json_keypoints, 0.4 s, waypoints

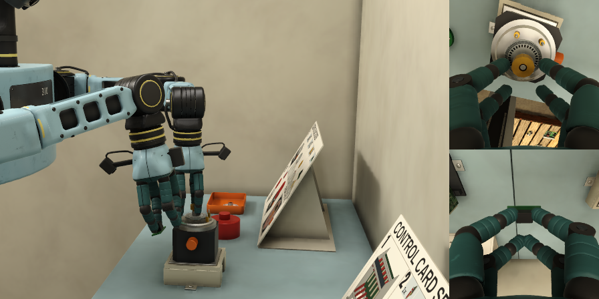R 464 -239 201, 20 0 -98, -4 100 -1, 12, tips 19 -13 130, 19 15 131, -19 5 130, -19 -5 130. L 455 -2 160, 0 0 -100, 31 -95 0, 31, tips 19 24 131, 19 -23 131, -19 -23 131, -19 23 131. Base. Camera 693 -1187 513, -13 97 -19, 99 14 1
{"right": {"points": [439.4, -239.1, 318.0, 464.5, -255.2, 200.7, 463.2, -223.4, 200.4], "thumb": [19.2, -13.3, 129.6], "index": [18.6, 14.7, 130.6], "middle": [-18.6, 5.0, 129.9], "ring": [-18.6, -5.1, 129.9]}, "left": {"points": [454.6, -2.4, 279.5, 462.4, -26.2, 159.4, 446.8, 22.4, 159.7], "thumb": [18.8, 23.8, 130.8], "index": [18.6, -23.4, 131.0], "middle": [-18.6, -23.1, 131.1], "ring": [-18.6, 23.1, 131.0]}, "base": [0.0, 0.0, 0.000]}

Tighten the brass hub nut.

{"right": {"points": [439.4, -239.4, 317.9, 464.3, -249.5, 200.6, 463.5, -229.5, 200.4], "thumb": [19.5, 2.5, 122.7], "index": [15.6, -10.3, 117.6], "middle": [-18.6, -17.2, 115.9], "ring": [-18.6, 16.7, 115.7]}, "left": {"points": [469.3, -14.5, 279.4, 494.2, -17.0, 159.3, 443.6, -11.0, 159.5], "thumb": [18.8, 24.0, 130.8], "index": [18.6, -23.1, 130.9], "middle": [-18.6, -22.9, 131.3], "ring": [-18.6, 23.0, 131.1]}, "base": [0.1, -0.3, 0.000]}
